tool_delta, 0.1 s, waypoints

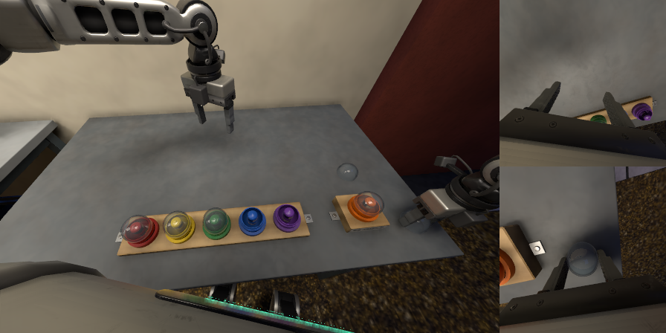R 424 414 162, 0 100 0, 100 0 8, 54. L -92 274 376, 0 100 0, 89 -1 -46, 80. Base. Head 10 51. Camera 430, 0 77 63, 100 0 0

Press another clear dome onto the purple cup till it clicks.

R502480430500500500495 L499500499 B500500500 E499500
